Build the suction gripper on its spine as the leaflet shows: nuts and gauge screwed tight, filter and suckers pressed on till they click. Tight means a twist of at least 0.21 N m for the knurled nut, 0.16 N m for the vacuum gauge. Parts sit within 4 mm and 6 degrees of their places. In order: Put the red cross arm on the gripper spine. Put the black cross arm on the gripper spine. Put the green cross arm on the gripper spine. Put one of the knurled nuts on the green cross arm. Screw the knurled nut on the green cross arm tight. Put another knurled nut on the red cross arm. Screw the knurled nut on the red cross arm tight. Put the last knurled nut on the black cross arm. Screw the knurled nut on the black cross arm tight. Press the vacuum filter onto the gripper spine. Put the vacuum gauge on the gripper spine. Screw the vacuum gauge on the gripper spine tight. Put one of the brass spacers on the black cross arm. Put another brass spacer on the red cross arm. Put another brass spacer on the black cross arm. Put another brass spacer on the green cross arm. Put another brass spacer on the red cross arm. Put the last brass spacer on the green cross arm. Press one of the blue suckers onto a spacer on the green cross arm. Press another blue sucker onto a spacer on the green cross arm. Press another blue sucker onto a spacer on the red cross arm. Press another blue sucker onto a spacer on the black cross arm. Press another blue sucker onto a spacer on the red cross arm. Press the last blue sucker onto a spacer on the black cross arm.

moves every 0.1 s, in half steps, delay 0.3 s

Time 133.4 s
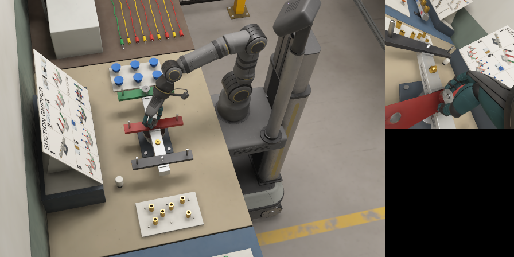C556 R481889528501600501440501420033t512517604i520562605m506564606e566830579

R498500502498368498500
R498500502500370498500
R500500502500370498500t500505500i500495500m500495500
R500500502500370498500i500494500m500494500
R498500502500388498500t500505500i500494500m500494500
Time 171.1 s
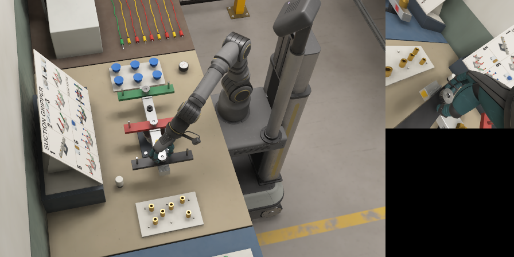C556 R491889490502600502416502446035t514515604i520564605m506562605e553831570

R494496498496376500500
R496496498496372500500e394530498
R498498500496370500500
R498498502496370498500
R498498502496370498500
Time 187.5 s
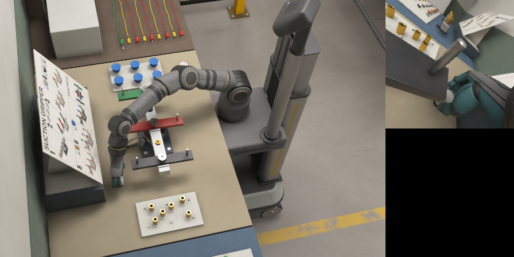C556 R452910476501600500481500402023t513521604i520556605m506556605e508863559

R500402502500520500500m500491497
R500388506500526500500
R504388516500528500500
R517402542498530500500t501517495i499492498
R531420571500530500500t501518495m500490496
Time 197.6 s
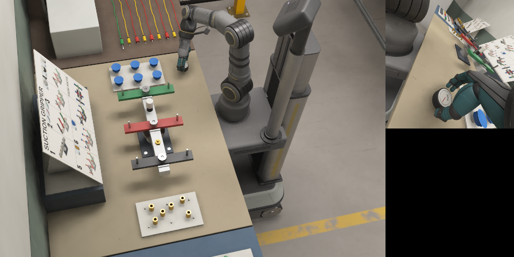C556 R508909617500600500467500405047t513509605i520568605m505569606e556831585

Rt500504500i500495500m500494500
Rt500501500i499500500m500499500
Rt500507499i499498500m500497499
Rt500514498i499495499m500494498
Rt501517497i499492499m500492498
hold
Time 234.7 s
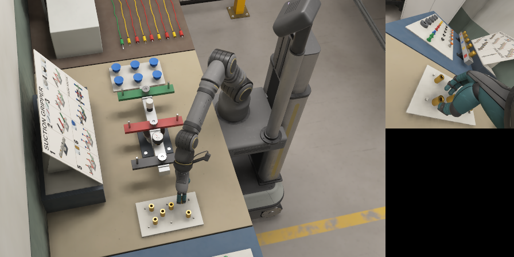C556 R509904460500600500482500402028t513519604i520559605m505559605e540838556

hold
R498512502
R498524502t500503500i500498500m500497500
R498532504t500505500i500496500m500495500
R500530502t500505500m500495500
R500520502t500504500i500496500m500495500
Rt500504500i500496500m500495500
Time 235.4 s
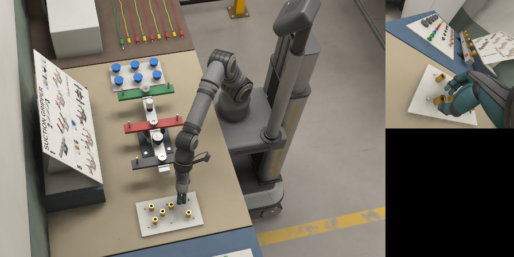C556 R509907460501600501482501402025t513521604i520558605m505558605e539838556

Rt500504500i500496500m500495500
Rt500504500i500496500m500499500
Rt500499500i500496501
Ri500496500m500500499
Rt500505499i499499500m500497499
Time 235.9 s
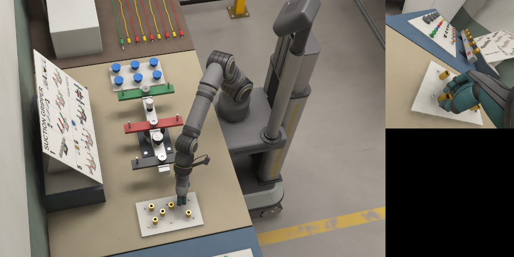C556 R509910460501600500482501402014t513526605i520553605m505552606e539838555

R498496502t501511497i499499498m500495498
R498482502500498500500t501513496i499498498m500495498
R498462502498492500500t501511497
R498430504498482500500t500510497i499496499m499494498
R498402510500472500500
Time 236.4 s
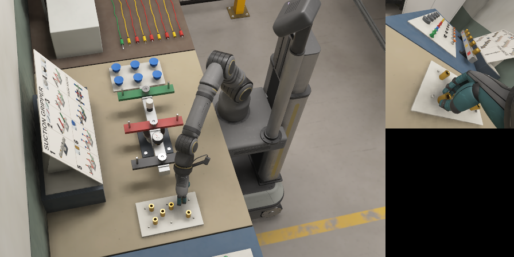C556 R509910460501600500482501402012t513526605i520550605m506552605e539838555

R499388530500464500500
R499388554500460500500t500510497m500492497
R499400578500460500500t500511497
R502412594500460498500t500513496i500496499m500491496
R506424604500460498500
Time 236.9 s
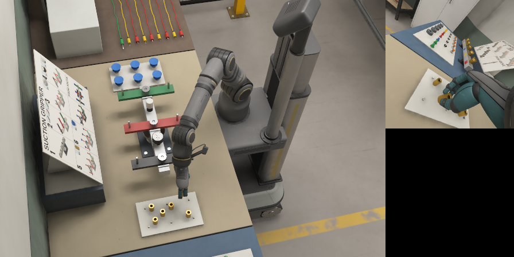C556 R509896461500600500496500400010t513528604i520549605m505552606e539837558

R510436610500460498500
R514448606502462498500
R514462594502468498500
R509482568502478498500
R505498542
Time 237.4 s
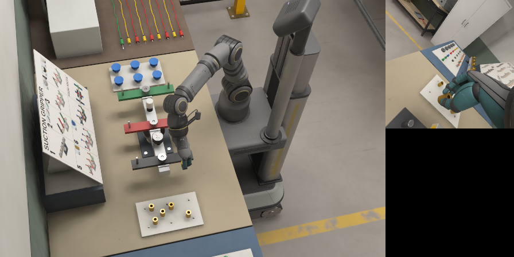C556 R510877481500600500526500403009t514529604i520549605m505552606e546832569

R502510522502494500500
R500510510
R500510504
R498508502
hold
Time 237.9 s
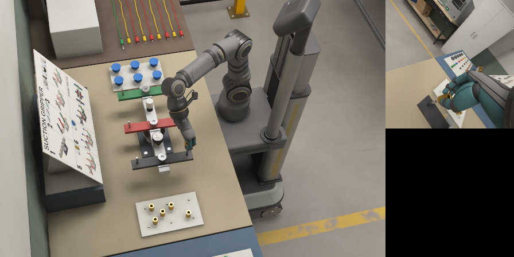C556 R512873494500600500540500408009t513529604i520549605m505552606e554831572

hold
Rt499512496i499497499
hold
hold
R500500502498500502500
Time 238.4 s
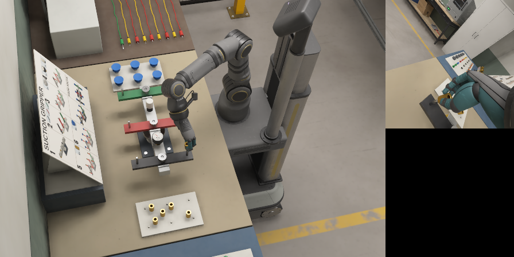C556 R512875495500600501541501409009t513529604i520549605m505552606e554831572

R502502502494500506500
R504504504490500510500
R504506504490500512500
R502508504492502510500
R500510504
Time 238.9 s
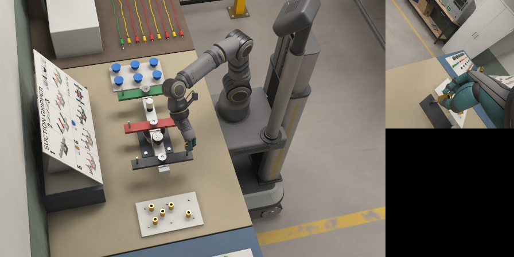C556 R512875495498600499541500409009t513529604i520549605m505552606e556830573

R498510502
R498510502
R498510502
R500508502
R500506502
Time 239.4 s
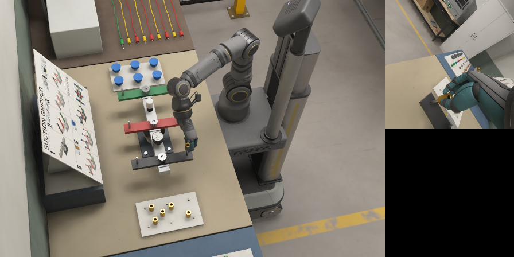C556 R513877495493600495540498409009t513529604i520549605m505552606e560830573

hold
hold
hold
R498514502
R498528500
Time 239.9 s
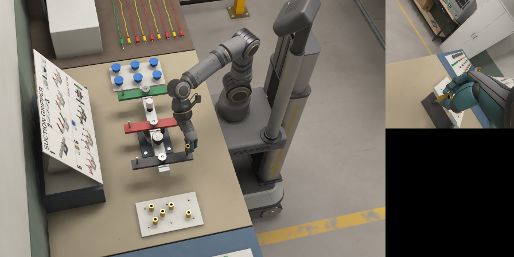C556 R513879495493600495540498409009t513529604i520549605m505552606e560830573

R498538500t498512496i499498499m500490495
R498538500
R498530502
R498520502t499509497m499492497
Rt500503499i500499500m499497499
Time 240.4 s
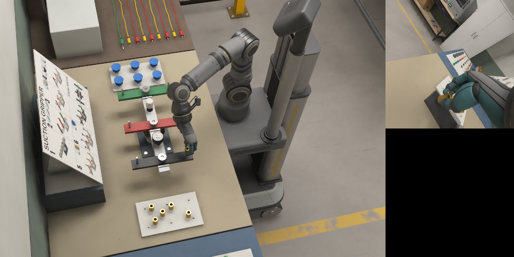C556 R513883495493600495540498409010t513528604i520549605m506552605e560830573

Rt501500500i500501500m500501500
Rt500499500i500502500
Rt500498500i500502500m500502500
Rt500498500i500503500m500502500
Rt500495500i500505501m500505500
Ri500505501m500503500
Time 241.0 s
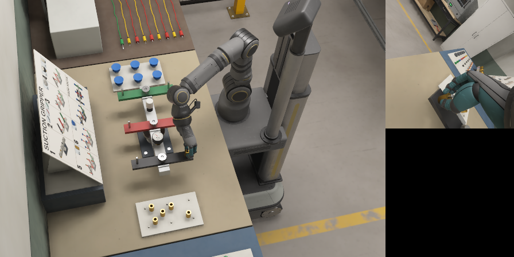C556 R513887495493600495540498409013t513526605i520550605m506554606e559830573

hold
Ri500502500
Ri500502500
hold
hold
R500480502500504500500
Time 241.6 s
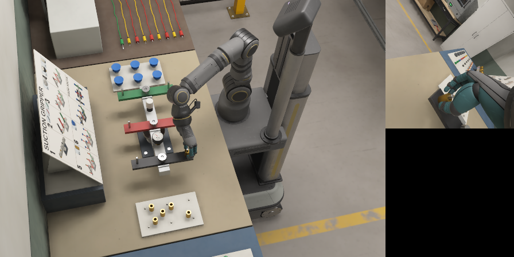C556 R513887495493600495540498409023t512521605i520557605m506558606e559830573

R500460500500508500500
R498440496500514500500
R498436486500520498500t500498500i500502500m500502500
R495454456502526496500
R495478422502532496500
R494508392502536496500
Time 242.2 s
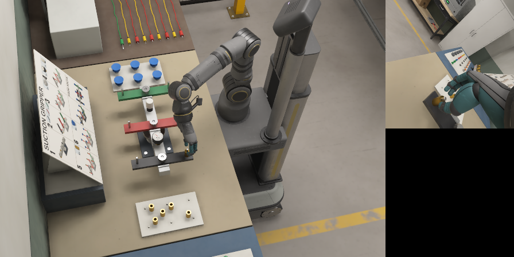C556 R513879494492600495534498406025t512521605i520558606m506558606e561830574

R496524378500540496500
R500536372500542494500
R504542370498542494500
R508550372498542496500
R512560378498542496500
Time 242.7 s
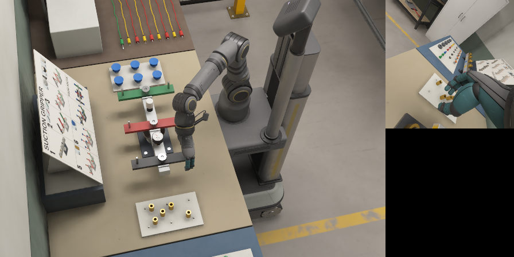C556 R512879473495600499507500400028t512519605i520560606m506560606e547832568

R512574398500540496500
R509586424498538496500
R505586456498530498500
R502576482498522500500
R500552496
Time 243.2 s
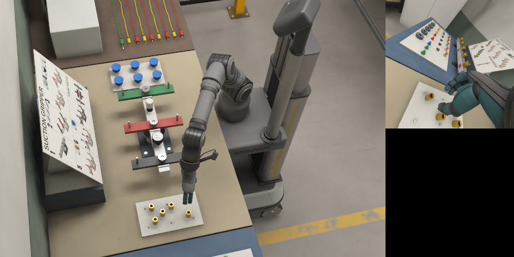C556 R514891450500600501480501402028t512519605i520560606m506560606e539839553

R498530502
R498514502500502500500
R500508502
hold
hold
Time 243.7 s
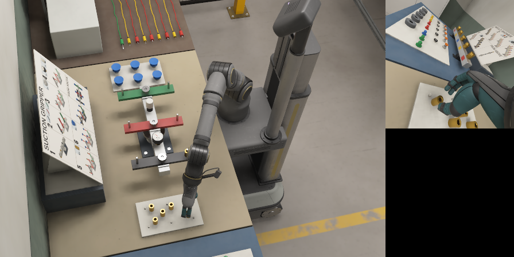C556 R515904446500600500468500405028t512519605i520560606m506560606e539842547

hold
R498498502
hold
R498500502
R498512502
R498524502t500503500i500497500m500496500
R498532502t500506500i500494500m500494500
R498530502m500494500
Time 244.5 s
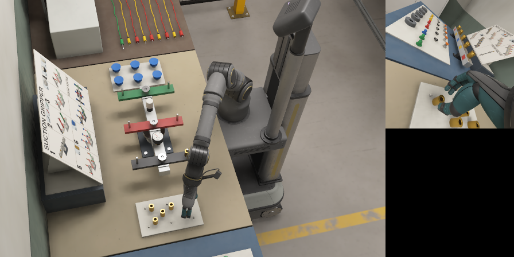C556 R515905446500600500467500405028t512519605i520560606m506560606e539843547

R498520502t500505500i500494500m500494500
Rt500504500i500494500m500494500
Rt500504500i500494500m500494500
Rt500503499i500498499m500498499
Rt501508497i499497498m499497497
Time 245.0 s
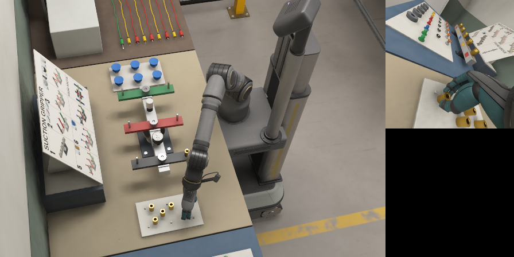C556 R515910446500600500467500405015t512525605i520553606m506552606e539843546

Rt502514495i499495497m499495496
Rt502514495i499494498
R498494502i499493498
R498478502t501512496
R498458504500496500500m500494498
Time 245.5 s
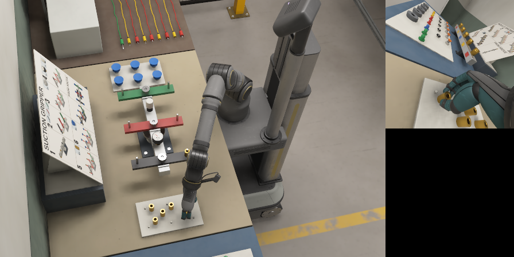C556 R515910446500600500467500405011t513527604i520551605m505550605e539843546

R498434516500486500500i499492497
R499418536500474500500
R497410564498464500500
R498410586500458500500
R496412602500456500500
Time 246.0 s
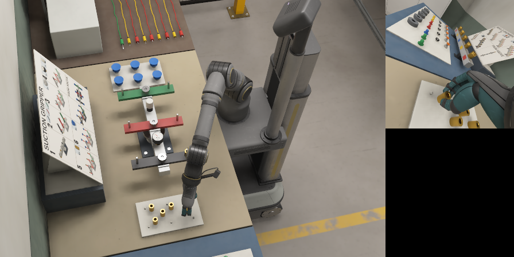C556 R515903448500600500472500404010t513528604i520551605m505550605e539842547

R496416610500454500500
R494420614500452498500
R494426618502452498500
R490432620502452498500
R488440624502454500500
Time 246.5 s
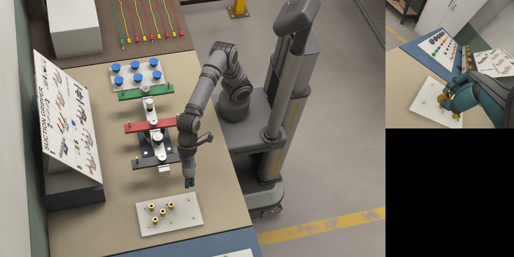C556 R514884467499600499502499400010t512528604i521551605m505550605e541835563

R484450628500454498500
R480458630502454498500
R474470632502452498500
R470480635502452498500
R468490637502454498500
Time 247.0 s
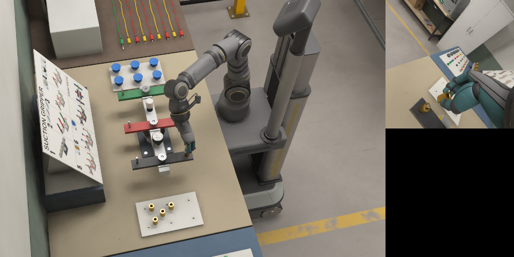C556 R512871493499600499536500407010t512528604i521551605m505550605e553831572

R468498635502454498500
R470506623502458500500
R474514604502464500500
R481526570502474500500
R489534538502484498500
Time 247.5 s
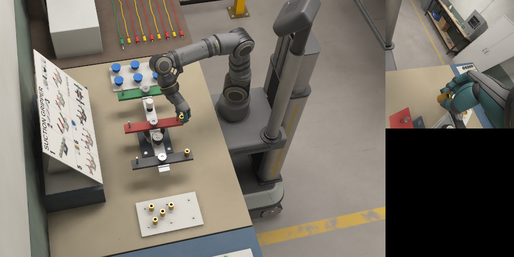C556 R505868521499600499565500424010t512528604i521551605m505550605e555830574

R494530514
R498522506t502507498i498495498m500496498
R500512502500498500500
R500508502t502508498i498495499
Ri499495499m500497499
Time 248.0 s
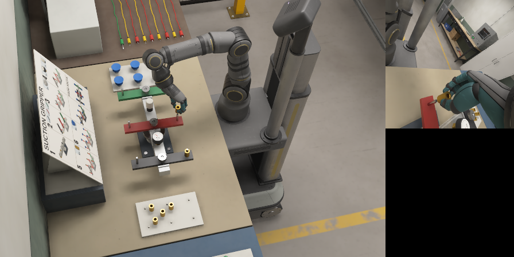C556 R503874532500600500576500435010t512528604i521551605m505550605e553831575

hold
hold
hold
R498502500
R496508500500500498500
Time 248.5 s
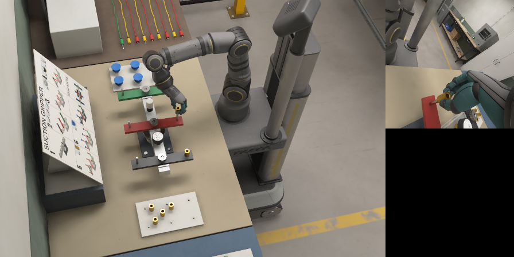C556 R503875532500600500576500435011t513527604i520551605m505550605e553831575

R496512500
R498512500
R500512500
R500512500
R498510500t500508498
R498510502
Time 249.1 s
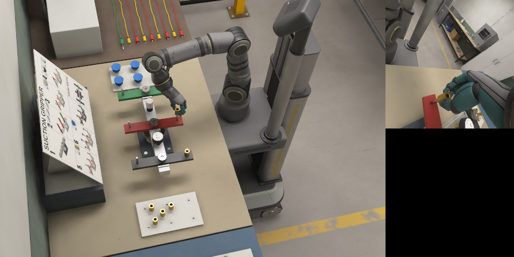C556 R502877532501600500576499435011t513527604i520551605m505550605e552831575

hold
hold
hold
R498512500
R500526500
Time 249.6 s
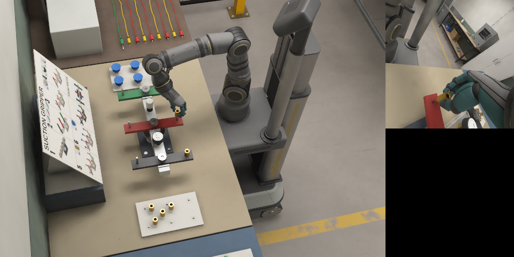C556 R502879532501600500576499435011t512527604i520551605m505550605e552831575

R500538500
R500538500
R498530502
R498520502t501507498i499496499m500498499
Rt500502500i500499500m500499500
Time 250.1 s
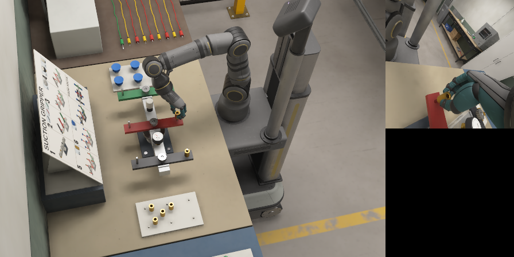C556 R502883532501600500576499435011t512527604i520551605m505550605e552831576

Rt500499500i500501500m500501500
Rt500499500i500501500m500501500
Rt500498500i500502500m500502500
Rt500498500i500503500m500503500
Rt500496500i500505500m500506500
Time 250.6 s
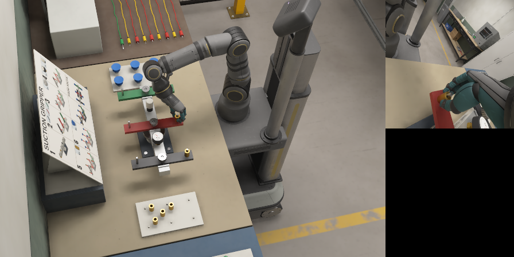C556 R502887532501600500576499435015t512525604i520553606m505552605e552831576

hold
Rt501498500
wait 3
R500482500
R498464498
R496448480
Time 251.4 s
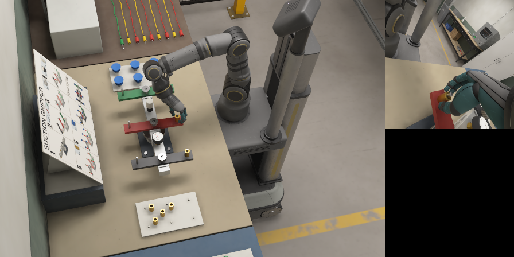C556 R502887532501600500576499435024t513521604i520558606m505558605e552831576

R491446458t500498500i500502500m500502500
R485454422
R480464394498502500500t500498500
R478478374498508500500
R480488368498516500500
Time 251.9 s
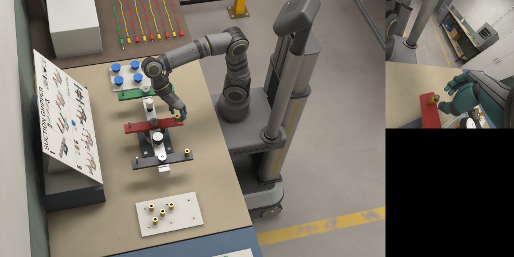C556 R501878526501600500576500435026t513520604i520559606m506559605e548831575

R484500366500524500500
R488512366498530500500
R492526366498534500500
R496538370498536502500
R500548374498538502500
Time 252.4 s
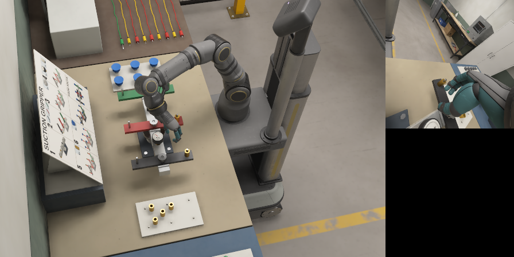C556 R498875501501600501570500429028t513519604i520560606m506560605e535836571

R504558378498538502500
R506566382498536502500
R508570386498536502500
R508570396498534502500
R506570412498530502500
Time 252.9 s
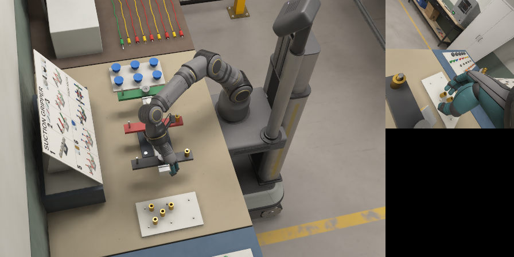C556 R498886471501600501546500411028t513519604i520560606m506560605e527844557

R505564440498522502500
R501556468498516502500
R500540490
R498524500
R498512502
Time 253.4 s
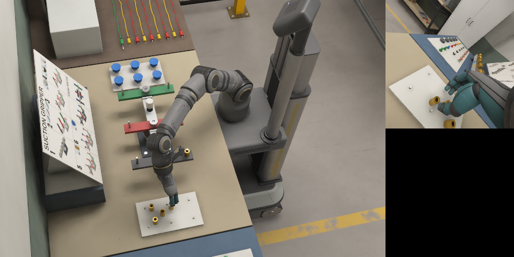C556 R499899454500600500529500404028t513519604i520560606m506560605e526850547

R500506502
hold
hold
R498500502
hold
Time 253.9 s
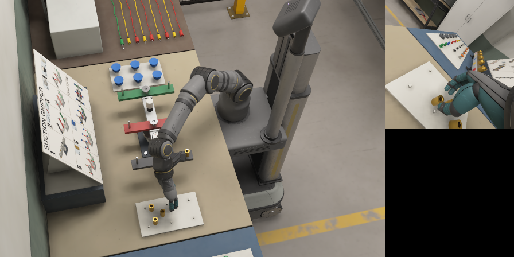C556 R499904453500600500526500404028t513519604i520560606m506560605e526850547

hold
R500510502
R500524502t500503500i500496500m500497500
R500532502t500505500i500494500m500494500
R500530502t500505500i500494500
R498520502t500504500i500494500m500494500
Rt500504500i500494500m500494500
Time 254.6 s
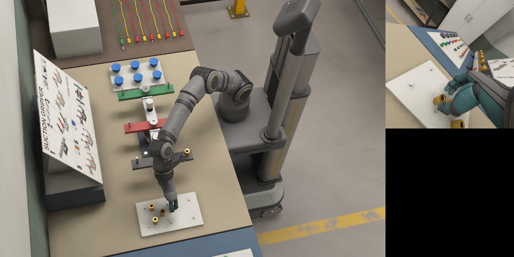C556 R499907453500600500526500404025t513521604i520558606m505558605e525851547

Rt500504500i500494500m500494500
Rt499500500i500499499m500494499
Rt500504499i499497499m500498499
Rt501510497i499495498m500497498
Rt501514496i499494498m499496497
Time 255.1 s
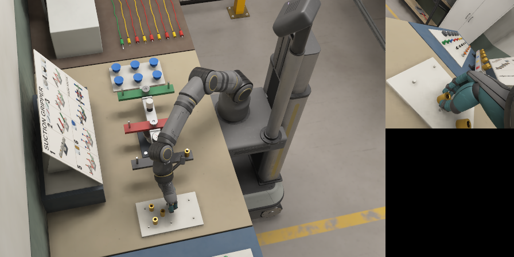C556 R499910453500600500526500404013t513525605i520550606m506550606e524851547

R500496502
R500482502500504500500i499493498m499494498
R498462502500508500500
R496434504500516500500t502513496m500494498
R490414510500524500500
